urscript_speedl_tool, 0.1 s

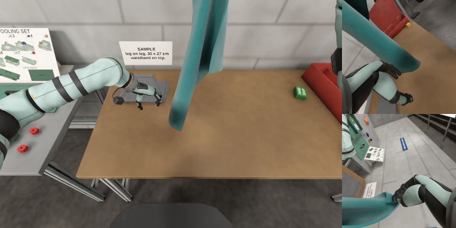R 83 26 430, 0 82 57, -82 -33 47, 0, tips 11 38 103, 17 37 103, 3 45 106. L -84 444 402, 0 100 1, -94 0 -35, 53, tips 13 -6 104, 18 -72 105, 3 -72 105. Base. Head 0 49. Camera 1466, 0 78 63, 100 0 0

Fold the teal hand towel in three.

speedl(in_tool([0.000, 0.000, 0.000, 0.00, 0.00, 0.00]), a=5) # right
rq_move(255) # right
set_thumb([0.000, 0.000, 0.000]) # right
set_index([0.000, 0.000, 0.000]) # right
set_middle([0.000, 0.000, 0.000]) # right
speedl(in_tool([-0.008, 0.081, -0.070, 0.00, 0.00, 0.00]), a=5) # left
rq_move(87) # left
set_thumb([0.000, 0.000, 0.000]) # left
set_index([0.000, 0.000, 0.000]) # left
set_middle([0.000, 0.000, 0.000]) # left
set_base([0.000, 0.000, 0.00])
set_head([0.00, 0.00])
